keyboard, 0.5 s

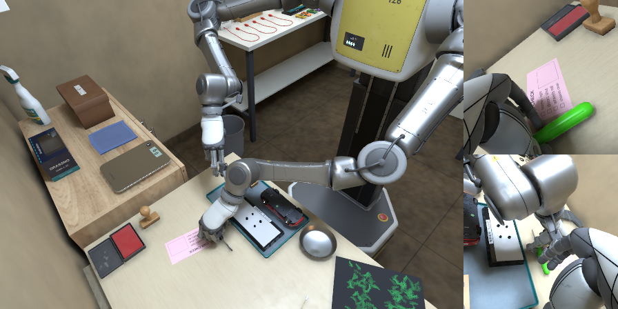R -91 644 639, 0 100 0, -5 0 -100, 95, tips 9 -5 134, 26 106 135, 7 107 136, -11 43 71. L -113 771 448, -1 100 0, 76 0 64, 13, tips 16 -30 122, 18 -71 124, 7 -47 73, -11 -44 66. Base. Camera 777, -6 70 71, 100 8 0

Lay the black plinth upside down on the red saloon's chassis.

R> x1 L> d48 r40 s15 x1 middle 0 0 4 ring 0 0 3
